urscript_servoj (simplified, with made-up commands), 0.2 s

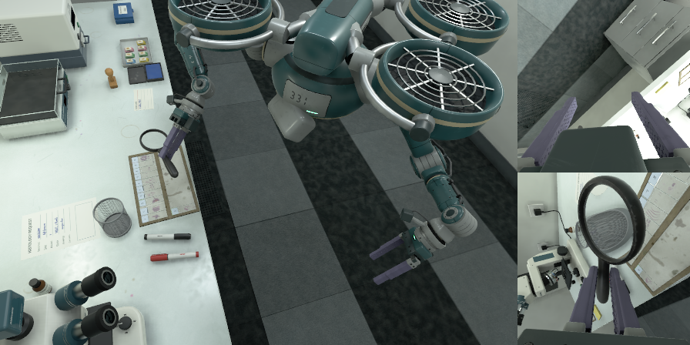R joints 60 94 -99 140 -6 -51 18, 345 -316 162, 82 -8 -57, -54 26 -80, 17. L joints -4 41 28 97 74 -87 84, 339 347 115, 47 -43 -77, 88 21 43, 80. Torso joints 549. Camera 774 151 918, -55 -22 -81, -46 88 8
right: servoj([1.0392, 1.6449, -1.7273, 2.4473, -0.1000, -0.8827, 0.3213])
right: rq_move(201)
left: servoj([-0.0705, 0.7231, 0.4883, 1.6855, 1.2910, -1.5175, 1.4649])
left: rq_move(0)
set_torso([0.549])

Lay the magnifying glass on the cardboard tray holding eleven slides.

right: servoj([0.9699, 1.6322, -1.8315, 2.4557, -0.3160, -0.9395, 0.6789])
right: rq_move(253)
